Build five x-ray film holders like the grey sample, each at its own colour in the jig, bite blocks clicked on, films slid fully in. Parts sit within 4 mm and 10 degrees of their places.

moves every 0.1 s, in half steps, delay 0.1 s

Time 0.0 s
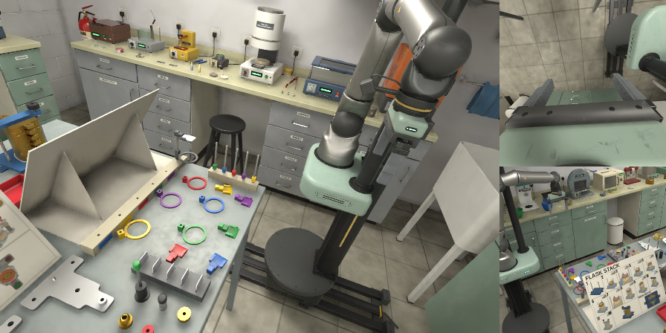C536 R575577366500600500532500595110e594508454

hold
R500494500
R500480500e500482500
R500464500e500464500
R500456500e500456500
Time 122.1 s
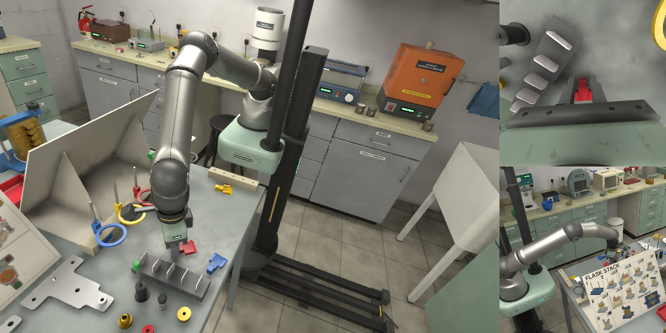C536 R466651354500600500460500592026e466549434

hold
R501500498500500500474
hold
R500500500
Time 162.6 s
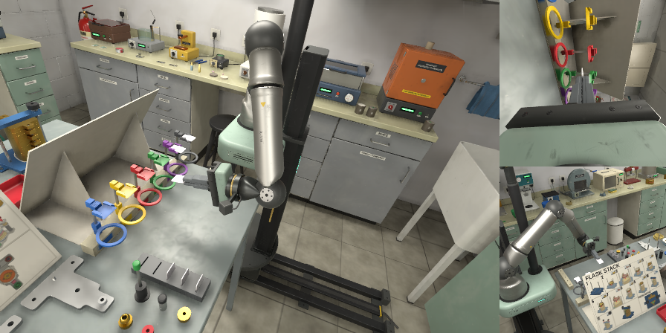C536 R467619389406516531485401505001e508536424

R475500559508500528500e492518491
R475502538504502514500e499506497
R479502519e504500499
R489500507e504498499
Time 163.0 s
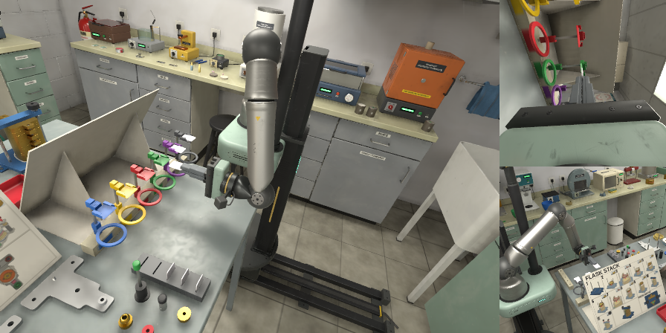C536 R462619400405497531503400499001e507540422

hold
R500500500
hold
R498500499
R494500500
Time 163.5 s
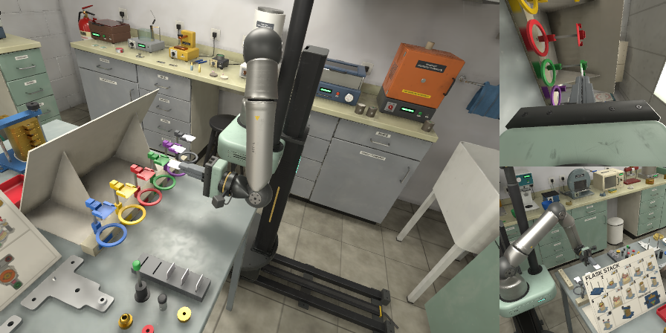C536 R461619401405497531503400499001e507539422

R487500500
R480500504e503496503
R475500507e505494504
R474498509e505494504
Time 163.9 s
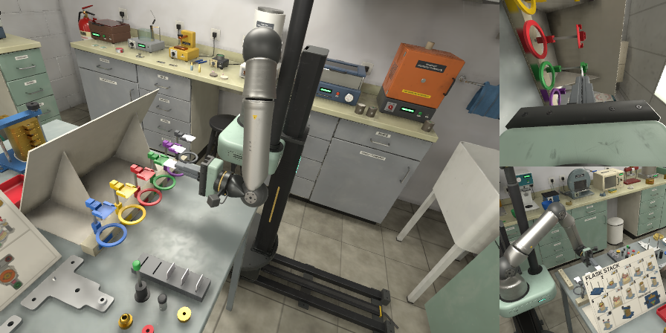C536 R457619401405497531503400499001e507539422

R472500510501500498500e501492504
R474500509499500496500
R474498509496500492500
R483496507495500490500
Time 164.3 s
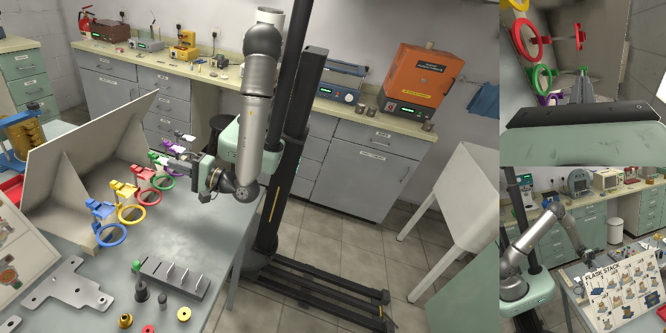C536 R452618403405499531501400499001e507537423

R488496505497500491500
hold
hold
R505502497501500504500
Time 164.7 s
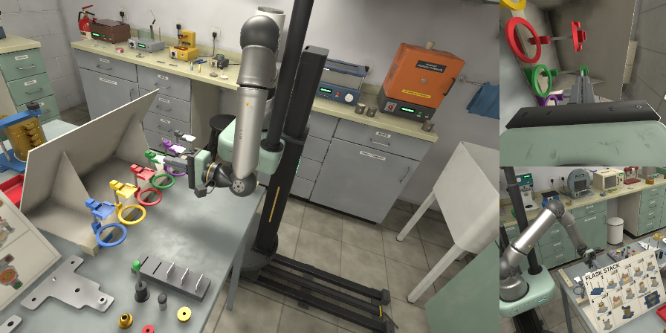C536 R450617404405504531496400502001e505534426

R509506497503500509500
R509506497503500509500
R507504498502500507500
hold
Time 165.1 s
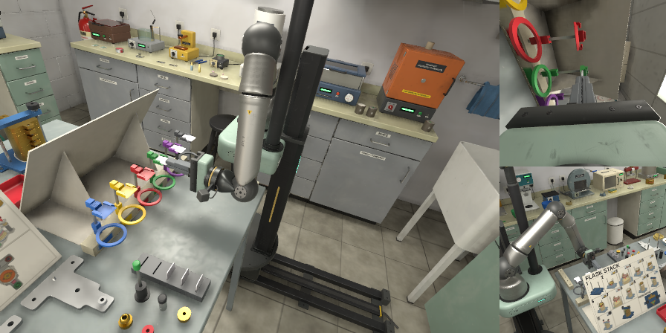C536 R451618404405498531502400500001e507537424

hold
R500502500
hold
R500502500500500500513
hold
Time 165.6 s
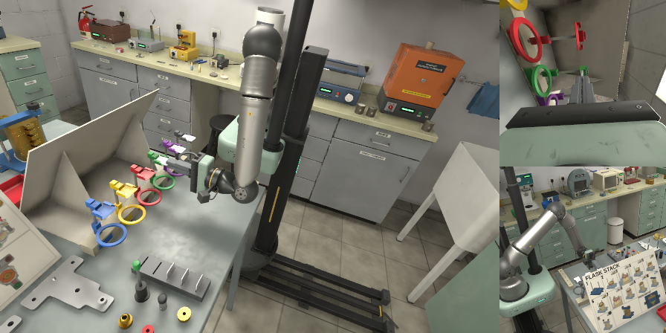C536 R452618403405497531503400499001e507538423

hold
hold
hold
hold
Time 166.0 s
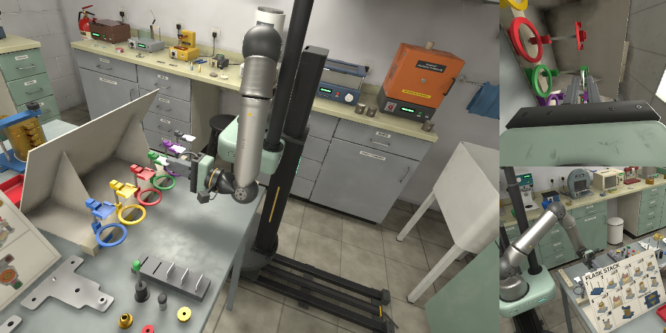C536 R452619403405497531503400499014e507538423

hold
hold
hold
R516500495
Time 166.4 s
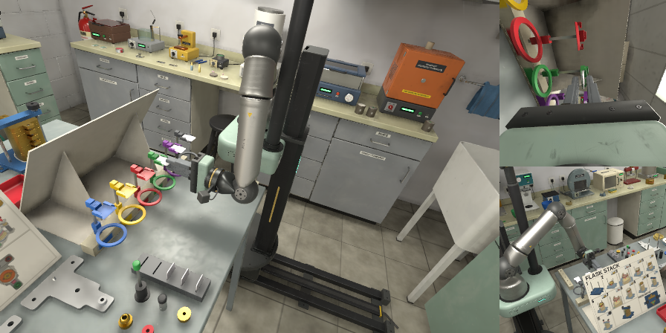C536 R452619403405497531503400499014e507538423

R534500484499500497500e503502499
R554504462496500486500e501496503
R558508443492500472500
R549510425486500458500
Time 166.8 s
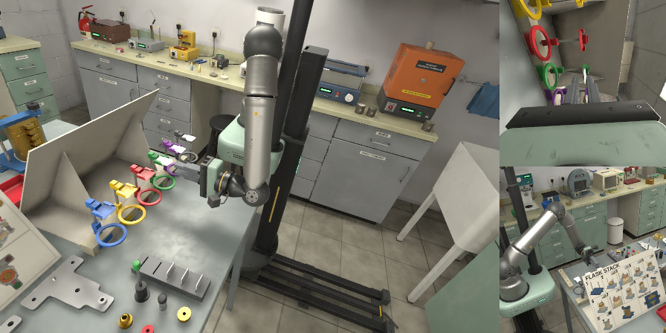C536 R460619397405505531495400502014e508538423

R533514414480500443500
R519514412479500435500
R510516413478500430500
R506518414477500428500
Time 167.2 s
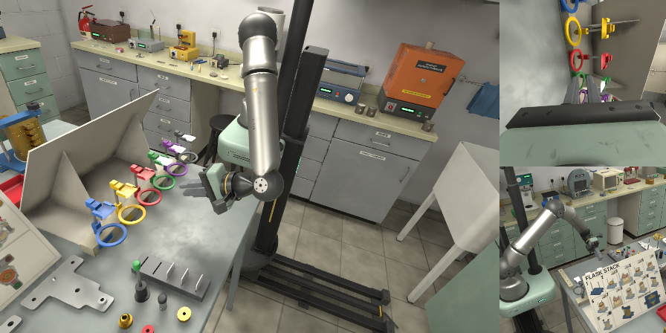C536 R467622379418549528453413516014e504533427

R505520416475500427500
R504520415474500429500
R502520413476498430500
R502526408477498432500
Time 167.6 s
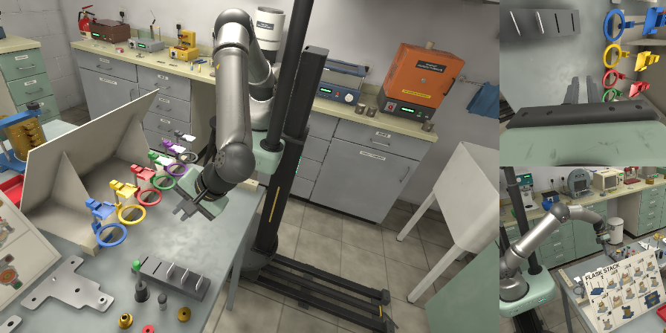C536 R469627360456589515416454528014e489533431

R502530408477500438500
R499536418483500455500
R499538430489500469500
R502534453493500483500
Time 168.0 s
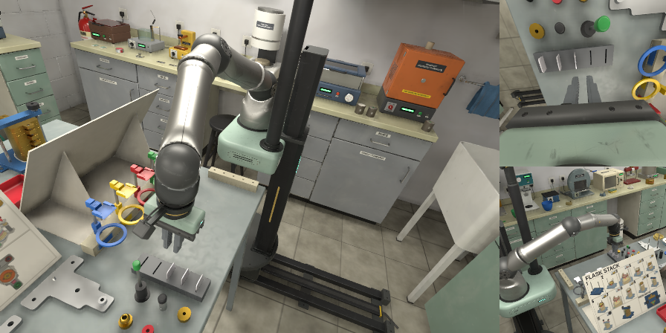C536 R469633341494600502405494532014e476548428

R502526473496500492500
R502512488
hold
hold
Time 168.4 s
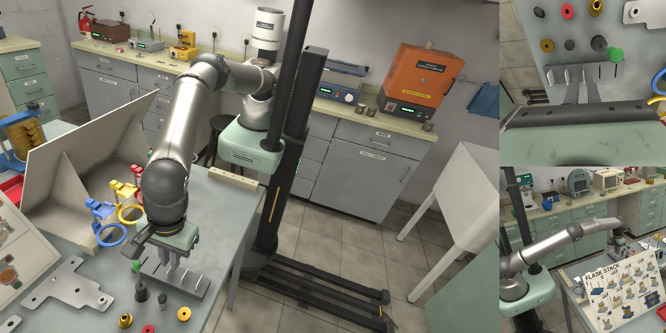C536 R469637336500600500405500532014e476558424

hold
R499510504
R498520506
R499522504
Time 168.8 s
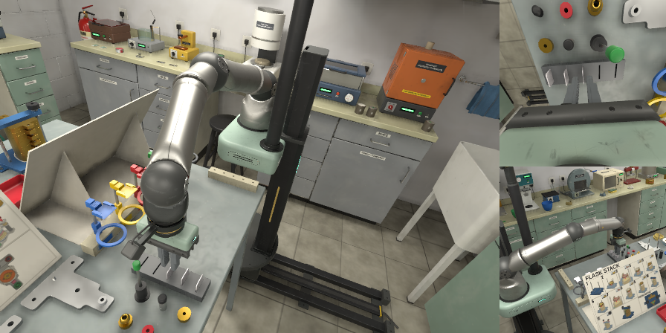C536 R469639336500600500405500532014e475558424

R500520500
R502514501e492512498
R500508500
hold
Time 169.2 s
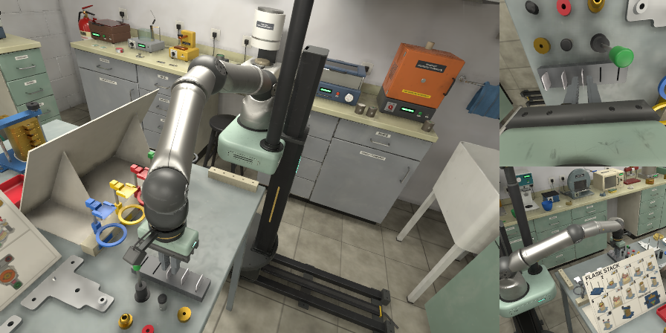C536 R469643336500600500405500532014e474560424

R502502501
R502500501500500500486
R500500500
hold
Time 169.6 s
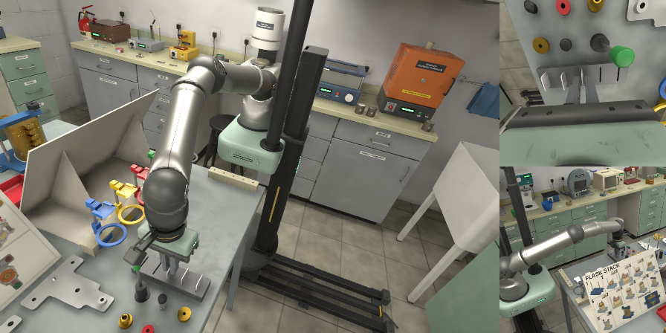C536 R469643337500600500405500532001e474560424

hold
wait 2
R500486500
R499470502502500501500
R499452510502500507500
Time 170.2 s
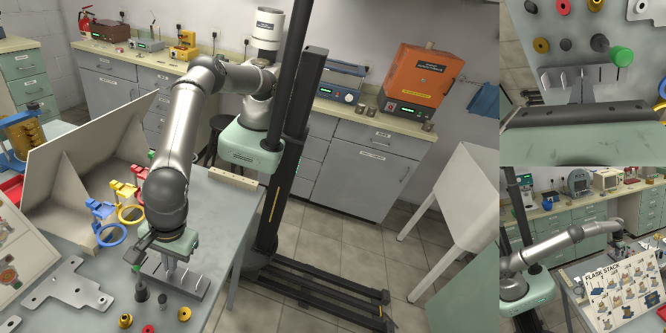C536 R469642337500600500405500532001e474560424

R498444520505500518500
R497446543512500535500
R495458561519500552500
R489468570523500566500
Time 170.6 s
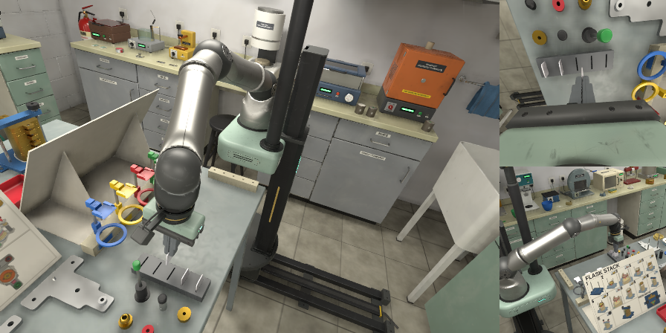C536 R469631342486599505406485531001e478549426

R486474571523500572500
R485478567525500575500
R485480567525500575500e570502478
R484482564525500575500
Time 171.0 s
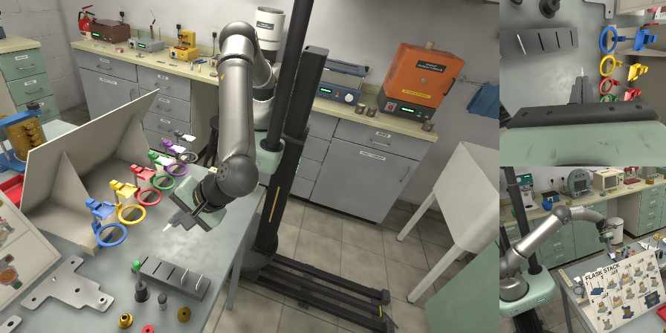C536 R466625357438576520428435524001e495538425

R483482566525502575500
R483482566524502570500e544534472
R481486567523500566500e518538476
R472490562517500552500e503532482
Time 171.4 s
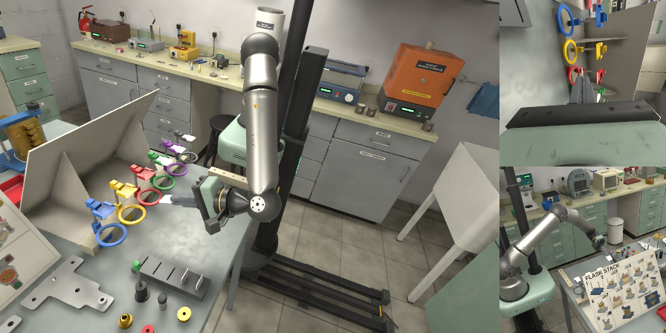C536 R463620372409528530473404509001e507543420

R470496549512500535500
R473498533508500521500
R479500519e505504497
R487500508e506498500
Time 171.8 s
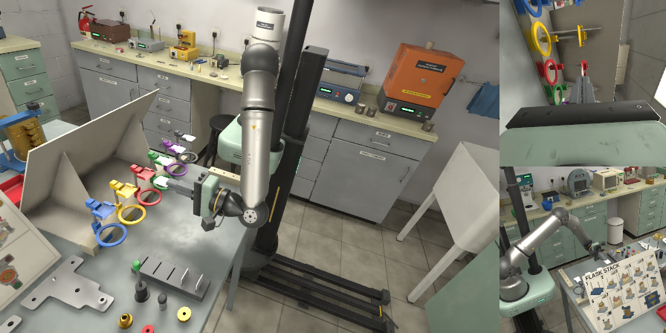C536 R457619383405498531502400499001e507547418

hold
hold
hold
R494500498
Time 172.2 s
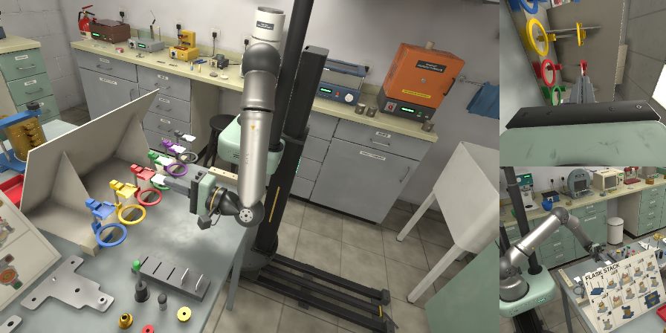C536 R455619384405497531503400499001e508547418

R487498500
R480498504
R475498507e499496502
R472500510e502498501
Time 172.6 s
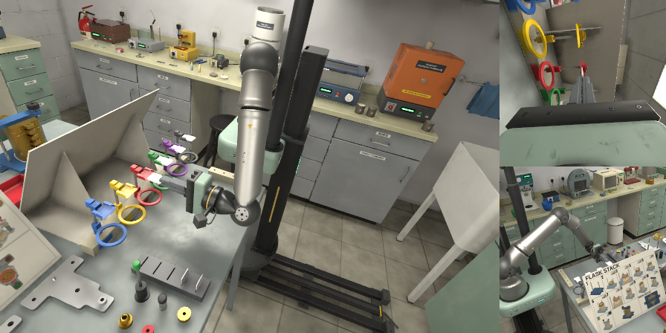C536 R452618384405497531503400499001e507546418

R474500511e504496501
R476498509499500497500e498490506
R479498508496500492500e491484510
R482496505497500491500
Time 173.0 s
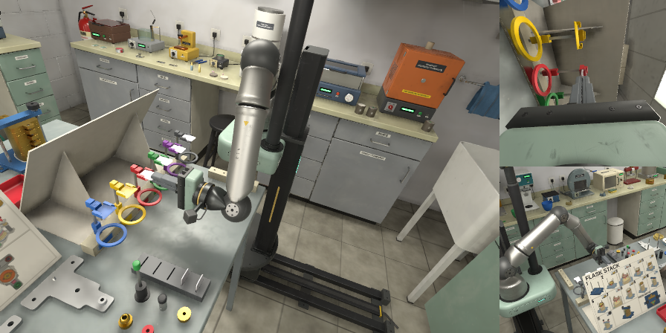C536 R446618386405499531501400500001e507545419

R488496505497500491500
hold
hold
R505504497501500504500
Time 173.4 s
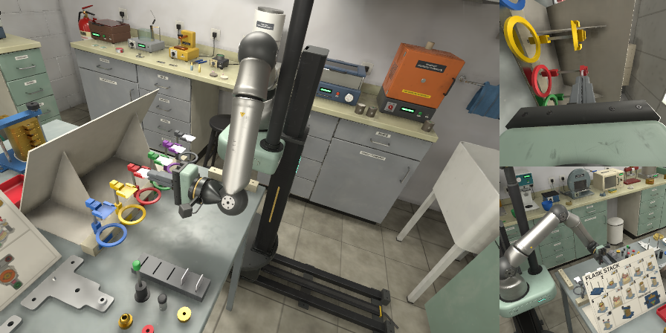C536 R444618387405504531496400502001e505542421

R509506497503500509500
R509506497503500509500
R505504497502500507500
hold
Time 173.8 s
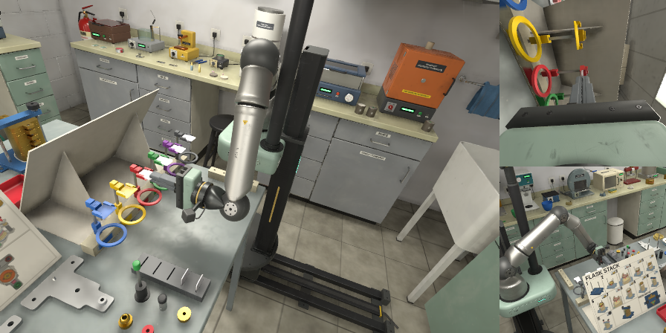C536 R446618386405498531503400500001e507545419

hold
R500502500500500500513
hold
hold
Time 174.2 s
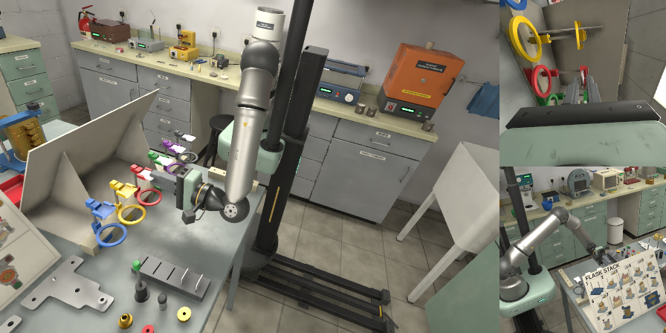C536 R446619386405496532503400499014e507546419

hold
hold
hold
hold
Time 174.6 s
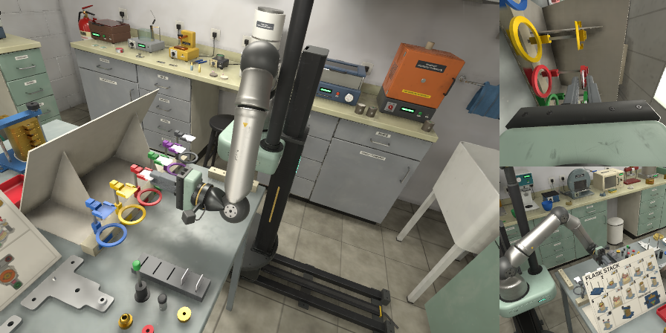C536 R446619386405497532503400499014e507546419

hold
hold
R514500496
R531502487499500497500e501502498
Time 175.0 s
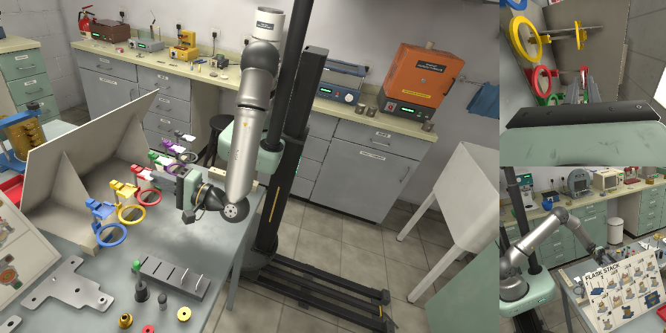C536 R446619386405496532503400499014e507546419

R551504472496500486500e501494503
R560508456490500472500e500488506
R558512443485500455500e496476513
R547516437481500442500
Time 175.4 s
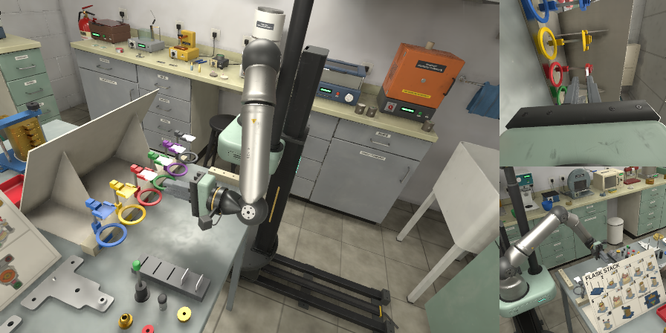C536 R458620378406513531488401505014e508545419

R537518434479500433500
R532520432478500430500
R527520433476500430500
R527520433476500430500
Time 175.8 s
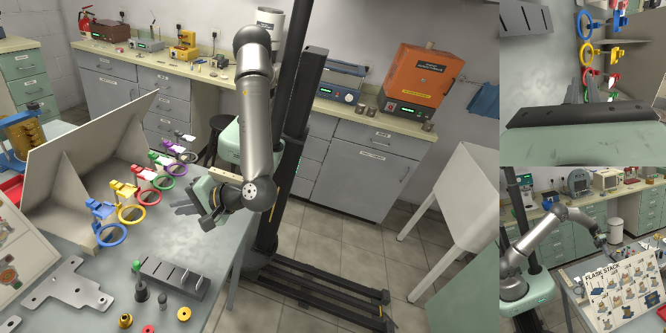C536 R466624364425561525442421520014e501539423

R528520431476500430500
R527522429476500430500
R525524426477500432500
R525530426479498439500
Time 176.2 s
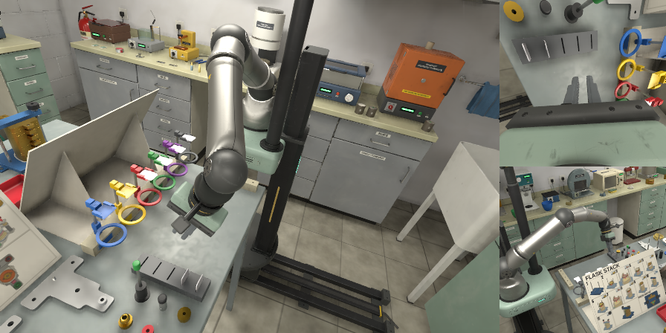C536 R472629348468594511411466531014e488541426

R523534434483498453500
R517534447489500469500
R514530462493500483500
R508524480496500492500
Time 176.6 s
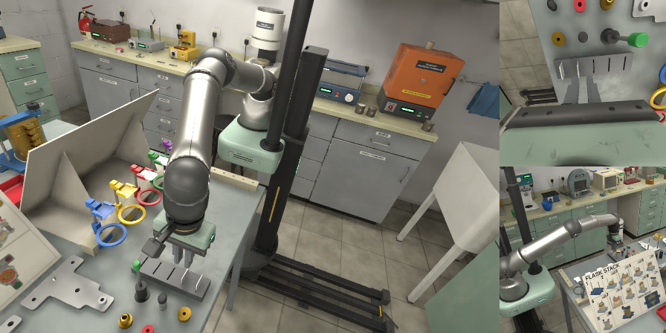C536 R477635335498600501405498532014e480554423

R505512491
hold
hold
hold
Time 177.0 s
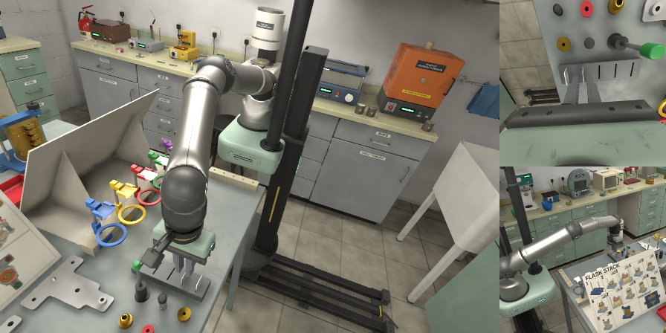C536 R478638333500600500405500532014e480558421

hold
hold
hold
hold
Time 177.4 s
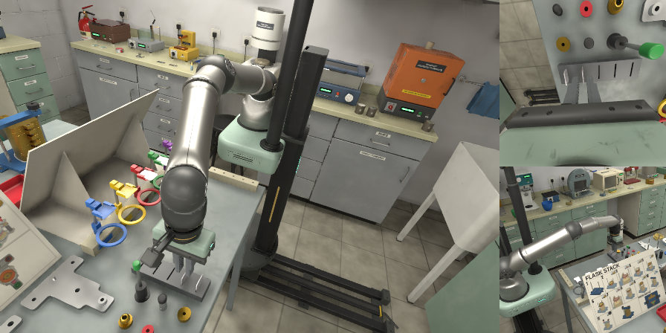C536 R478638333500600500405500532014e480558421

hold
hold
hold
hold
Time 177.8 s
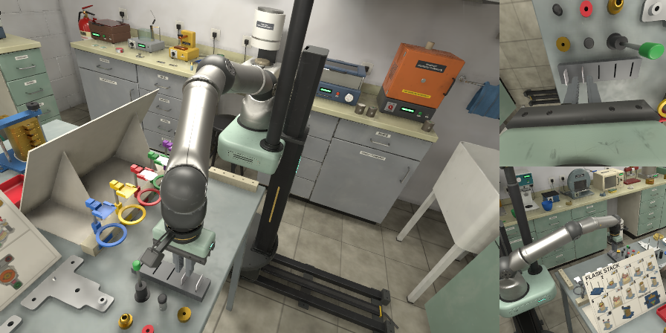C536 R478638333500600500405500532014e480558421

hold
hold
R499508502
R501518503
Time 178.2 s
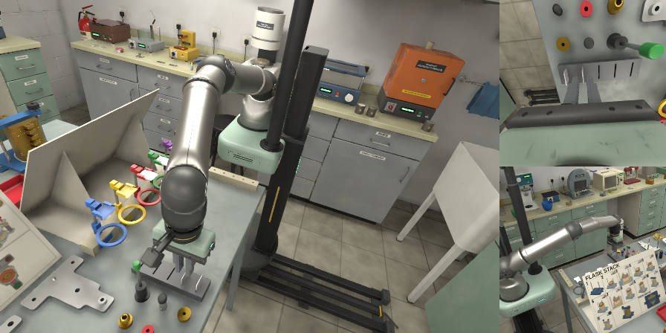C536 R478638333500600500405500532014e480558421

R501522503
R500518500
R500512500
R500508500
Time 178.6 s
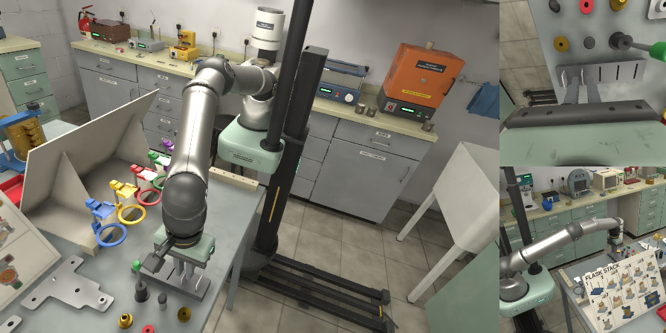C536 R478642333500600500405500532014e480560421

hold
hold
R500500500500500500486
hold
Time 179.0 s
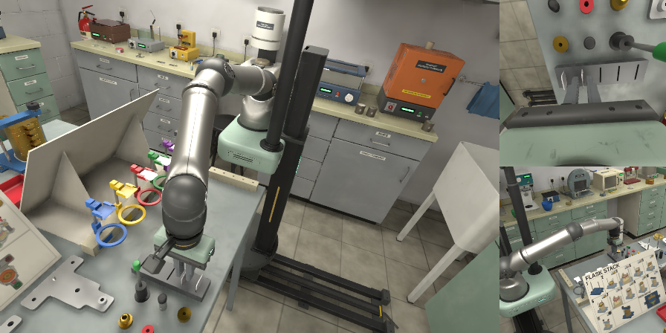C536 R478643333500600500405500532013e480560421

hold
hold
hold
hold
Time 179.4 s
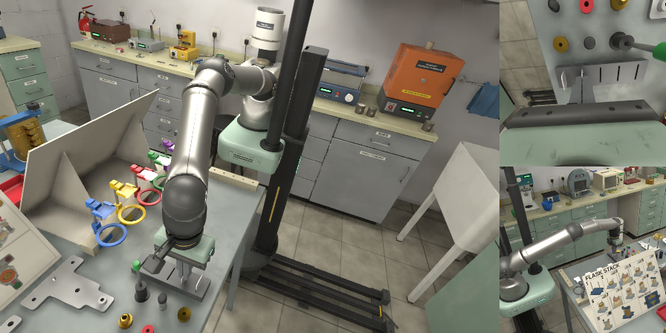C536 R478643333500600500405500532001e480560421

hold
hold
hold
hold
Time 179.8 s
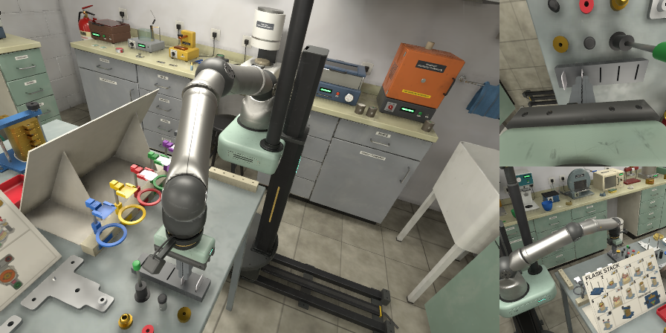C536 R478643333500600500405500532001e480560421

hold
hold
hold
hold
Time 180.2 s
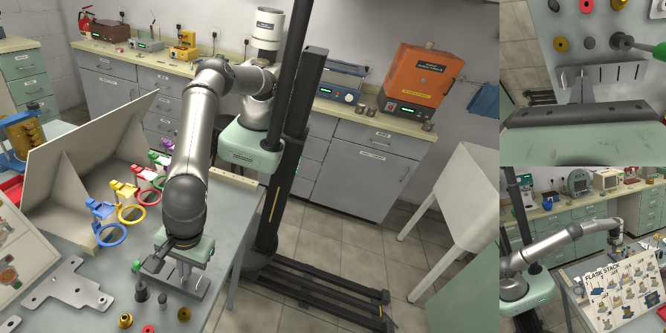C536 R478643333500600500405500532001e480560421

hold
R500484500
R499466502502500501500
R493450510505500512500e508472507
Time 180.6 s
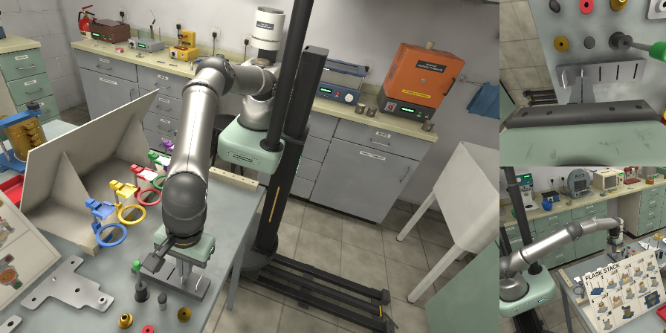C536 R478640334500600500405500532001e480559421

R485446522509500526500
R473452540517500547500
R462460553523500568500
R459468556526500577500
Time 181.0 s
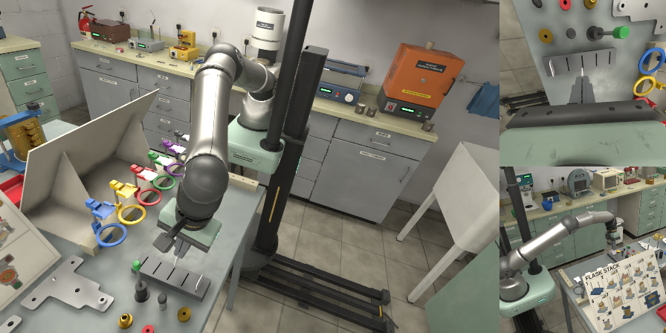C536 R473630340473596509409471531001e485551422

R455474555529500582500
R454478553528500584500
R459476552528500584500e563530474
R457476551529500582500e544544474
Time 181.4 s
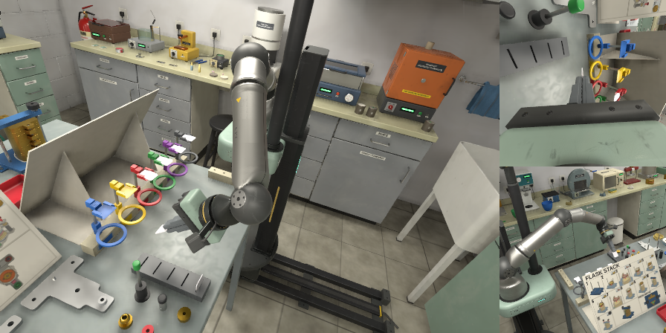C536 R463623352423559526444419519001e501547419

R455480549528500578500e524552476
R457484545521500565500e503546482
R458490539516500549500e495534488
R464494528510500528500e499520491
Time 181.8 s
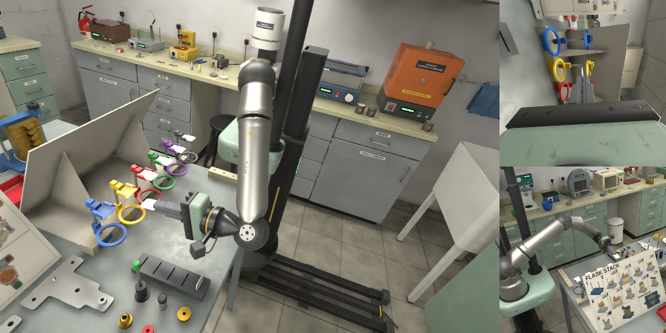C536 R454619362405507532493400502001e507556414

R474498515504500514500e501508498
R487498507e501504498
R495502503502500501500
hold
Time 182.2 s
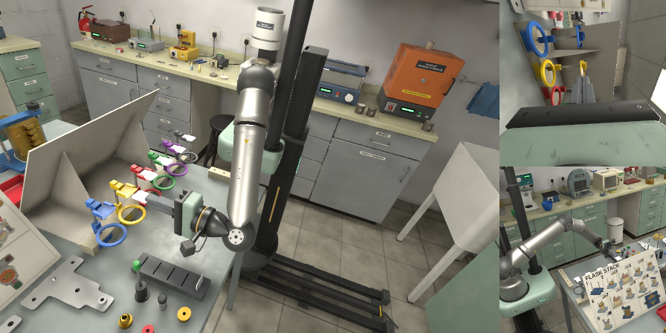C536 R449618366405497532503400499001e506559413

hold
R495500503
R491500503498502499500
R481498507e502496501
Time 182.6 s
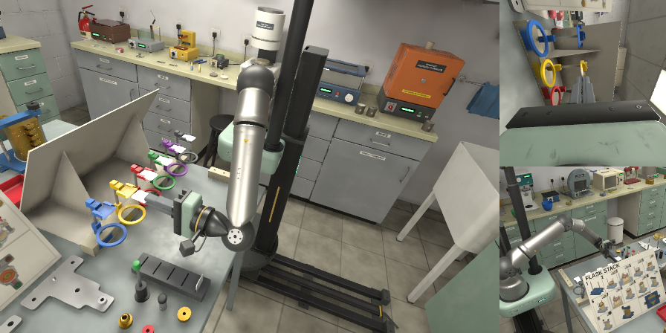C536 R449619366405497532503400499001e506559413

R474498509e502494501
R474498511e502494501
R472500508
R477498507499500496500
